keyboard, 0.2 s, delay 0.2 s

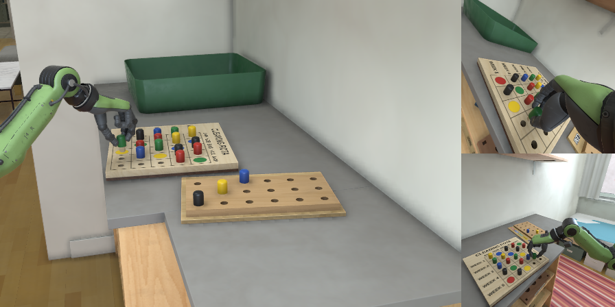R -274 418 1239, 16 97 15, 70 -22 68, 15, tips 15 31 124, 24 61 125, 6 61 125, -10 42 56. Base. Camera 1299, 0 35 94, 100 1 0

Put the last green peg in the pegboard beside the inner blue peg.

> f1 x14
